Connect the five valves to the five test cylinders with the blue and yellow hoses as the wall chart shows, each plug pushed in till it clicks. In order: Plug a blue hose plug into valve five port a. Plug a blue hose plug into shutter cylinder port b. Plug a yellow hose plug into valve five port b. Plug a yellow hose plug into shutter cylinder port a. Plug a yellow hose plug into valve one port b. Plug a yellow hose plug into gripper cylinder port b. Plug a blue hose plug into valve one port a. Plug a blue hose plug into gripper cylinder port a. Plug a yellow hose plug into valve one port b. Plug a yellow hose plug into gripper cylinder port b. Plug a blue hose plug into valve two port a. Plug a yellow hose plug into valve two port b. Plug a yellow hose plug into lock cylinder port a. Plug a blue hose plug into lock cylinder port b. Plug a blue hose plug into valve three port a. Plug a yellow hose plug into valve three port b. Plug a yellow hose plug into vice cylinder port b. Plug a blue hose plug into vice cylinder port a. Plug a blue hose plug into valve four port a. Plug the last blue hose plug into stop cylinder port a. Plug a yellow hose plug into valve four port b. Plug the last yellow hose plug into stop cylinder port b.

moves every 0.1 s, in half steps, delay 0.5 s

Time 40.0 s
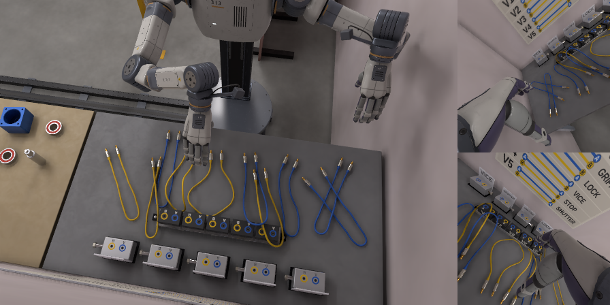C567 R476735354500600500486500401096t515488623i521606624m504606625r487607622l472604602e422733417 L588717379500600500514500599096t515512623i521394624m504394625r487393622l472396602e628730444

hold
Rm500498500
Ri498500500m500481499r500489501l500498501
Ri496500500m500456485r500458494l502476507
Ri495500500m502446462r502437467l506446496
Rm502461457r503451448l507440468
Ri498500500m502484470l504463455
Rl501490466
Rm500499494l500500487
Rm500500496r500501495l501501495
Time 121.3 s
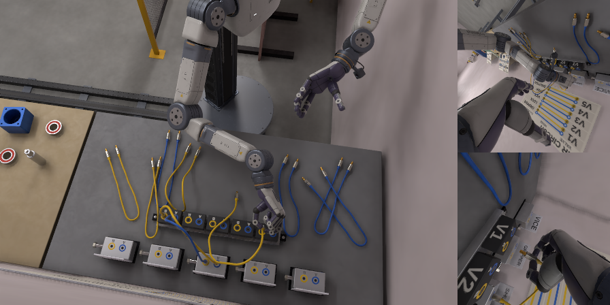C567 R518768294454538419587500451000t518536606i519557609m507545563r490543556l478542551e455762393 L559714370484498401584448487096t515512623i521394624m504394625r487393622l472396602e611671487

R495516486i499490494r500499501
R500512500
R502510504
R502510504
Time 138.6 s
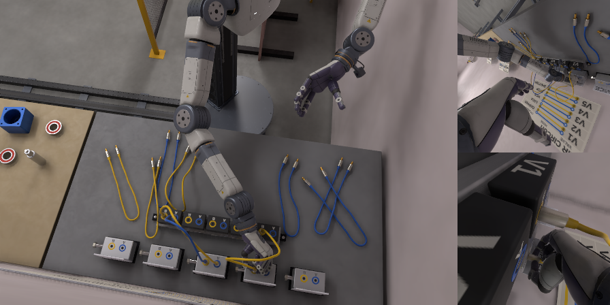C567 R512781265471543415594498467000t515536604i519557608m507545563r490543556l478542551e463751383 L559714371484498401584448488096t515512623i521394624m504394625r487393622l472396602e612671487

Rt501493502i499506499m500499505r500498503l500499504
Rt502496501i499505499m500498507r501497504l500499503
Rt503499501i500502500m500499507r500498506l501498506
R500498504t501495500i499506500m499500506l501499503
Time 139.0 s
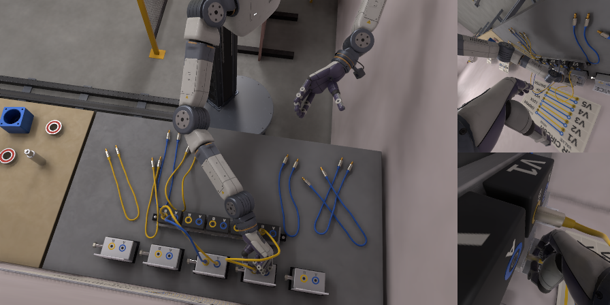C567 R512781265470544415594500466002t515535605i518559609m507545563r490543556l478542551e463751383 L559714370484498401584448487096t515512623i521394624m504394625r487393622l472396602e611671487

R505492516t499486504i498517505m500500502l500500503
R506484532t498482512i497524516m500501503r500500502l500500502
R508474554t499477516i499524515r500500502
R503466572t502482512r500500502
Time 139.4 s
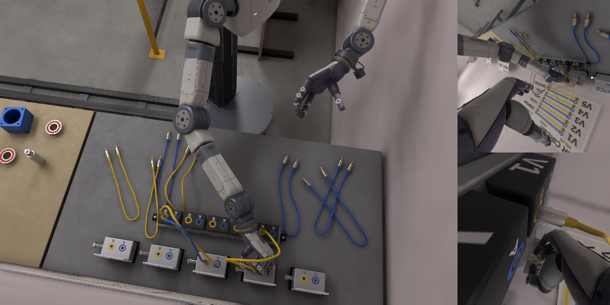C567 R512781264470544415594500466011t515528606i518565608m507543567r490541559l478541554e463751383 L559714370484498401584448487096t515512623i521394624m504394625r487393622l472396602e612671487

R496462588t500489505r500500502l501500501
R489460597i500501501
R484462607t499498501
R480464610
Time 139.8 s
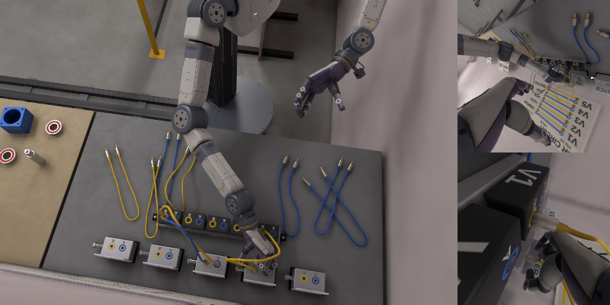C567 R513779268470544415594500467032t516516612i515583617m507543572r490540563l478540558e460752384 L559714370484498401584448487096t515512623i521394624m504394625r487393622l472396602e612671487

R478470610
R478476610
R482476610t500501499
R482470614
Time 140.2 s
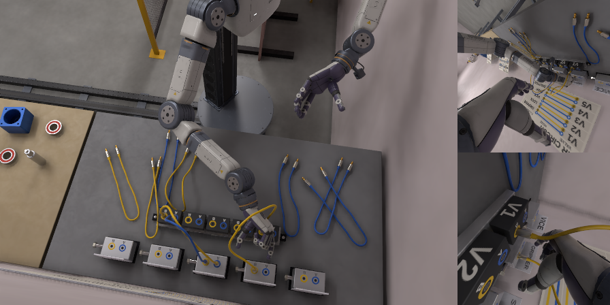C567 R512772284470544415594500466057t516498624i515597625m506544574r490540566l479539559e447756391 L559714370484498401584448487096t515512623i521394624m504394625r487393622l472396602e612671487

R490456615
R501436626
R498480522498500500500i500499500
R501480518494496498500i501498500
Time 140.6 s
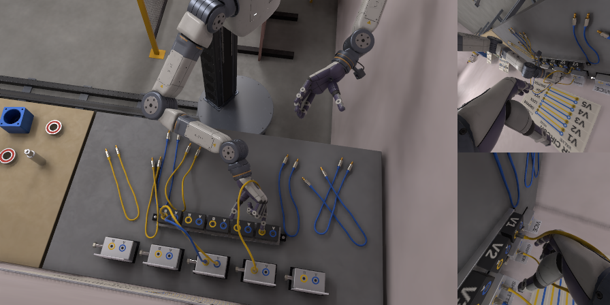C567 R507767306469544415594500466059t515496625i515597625m506544574r490540566l479539559e433755400 L559714370484498401584448487096t515512623i521394624m504394625r487393622l472396602e612671487

hold
hold
Rl500499500
hold
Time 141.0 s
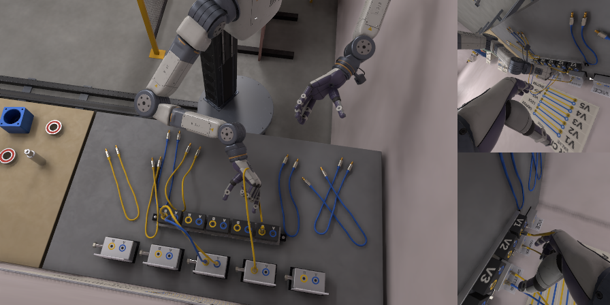C567 R502766318461544420591504458058t515497624i514597625m506544574r490540566l479539559e427756406 L560717365484500401584448486096t515512623i521394624m504394625r487393622l472396602e612671487

R508480529i500501500
R510482525498484494500
R512484523
R510484523
